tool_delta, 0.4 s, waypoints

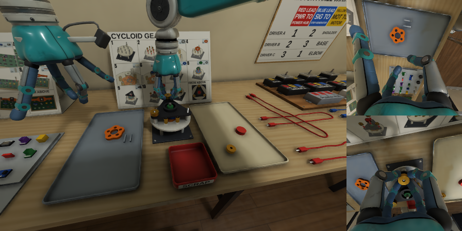R -17 186 353, 0 100 1, 70 1 -72, 24, tips 0 -19 123, 18 0 123, 0 18 123, -19 0 123. L -215 126 231, 0 100 -1, 88 0 -47, 22, tips 0 18 123, 92 0 112, 0 -18 123, -91 0 113. Base. Head -10 38. Camera 287, 0 62 79, 100 0 0

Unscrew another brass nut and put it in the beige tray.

R500500500500500600504t500498500i501500500m500502500r499500500 L500500500500500500501i504500496m500501500r496500496 B500500500
